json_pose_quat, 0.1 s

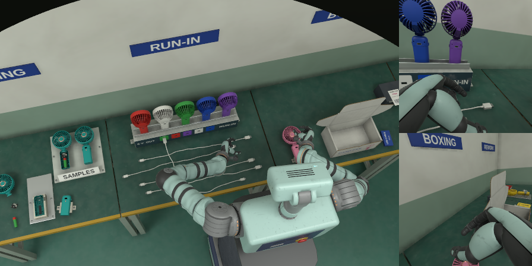R 392 -248 255, 75 25 -62, 31 -95 -1, 14, tips 13 21 105, 13 58 105, 6 37 62. L 435 18 93, 10 -77 -63, -99 -14 0, 41, tips 13 -2 105, 13 -74 105, 5 -37 63. Base. Camera -228 397 1894, 39 -11 -91, -23 -97 2
{"right": {"position": [0.392, -0.248, 0.255], "rotation": [0.072, -0.888, -0.141, -0.431], "gripper": 0.014, "thumb": [0.013, 0.021, 0.105], "index": [0.013, 0.058, 0.105], "middle": [0.006, 0.037, 0.062]}, "left": {"position": [0.435, 0.018, 0.093], "rotation": [0.286, 0.680, -0.592, 0.325], "gripper": 0.041, "thumb": [0.013, -0.002, 0.105], "index": [0.013, -0.074, 0.105], "middle": [0.005, -0.037, 0.063]}, "base": [0.000, 0.000, 0.000]}

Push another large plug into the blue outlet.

{"right": {"middle": [0.006, 0.037, 0.061]}, "left": {"position": [0.464, 0.008, 0.075], "rotation": [0.292, 0.663, -0.614, 0.314], "gripper": 0.025, "thumb": [0.013, -0.014, 0.105], "index": [0.013, -0.063, 0.105], "middle": [0.005, -0.036, 0.063]}}
